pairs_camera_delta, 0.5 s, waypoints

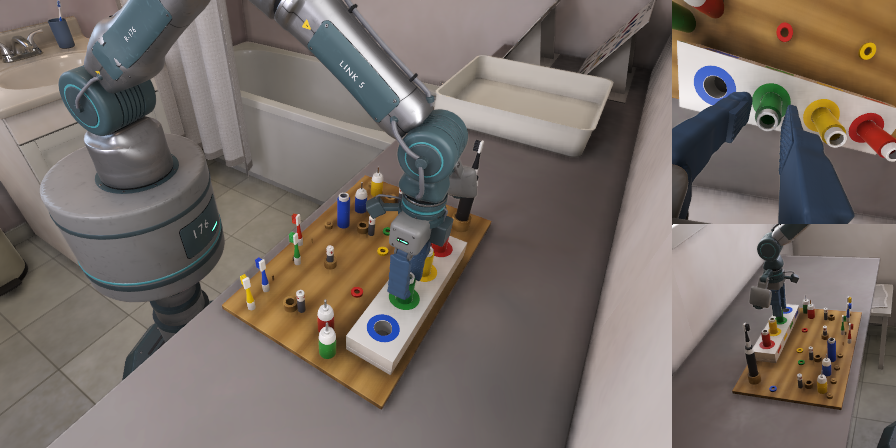R 129 84 692, 1 75 66, 56 -55 62, 37. Camera 616, 0 -76 -65

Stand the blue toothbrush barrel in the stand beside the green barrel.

position x=-34 y=-88 z=+27 rotation rx=+0.0 ry=-0.2 rz=+0.3
